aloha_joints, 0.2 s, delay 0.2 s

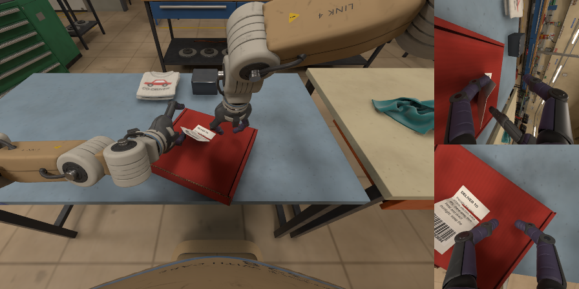R joints 121 -6 -119 87 -58 13 -94, 458 -35 99, 29 4 -96, 14 -99 0, 28, tips 0 -23 146, 0 22 146. L joints 68 36 -89 133 0 -84 -90, 468 105 136, 89 -22 -41, 42 1 91, 60, tips 0 39 146, 0 -38 147. Torso joints 423. Base. Head 0 52. Camera 104 1 485, 61 0 -79, 0 -100 0
[1.180, 0.623, -1.560, 2.314, 0.004, -1.465, -1.571, 0.48, 0.000, 0.039, 0.146, 0.000, -0.038, 0.147, 2.116, -0.108, -2.078, 1.517, -1.012, 0.228, -1.634, 0.22, 0.000, -0.023, 0.146, 0.000, 0.022, 0.146, 0.423, 0.000, 0.000, 0.000, -0.001, 0.907]

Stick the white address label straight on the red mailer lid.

[1.180, 0.623, -1.560, 2.314, 0.004, -1.465, -1.571, 0.48, 0.000, 0.038, 0.146, 0.000, -0.038, 0.147, 2.135, -0.062, -2.038, 1.673, -1.033, 0.174, -1.544, 0.23, 0.000, -0.023, 0.146, 0.000, 0.022, 0.147, 0.423, 0.000, 0.000, 0.000, -0.001, 0.907]
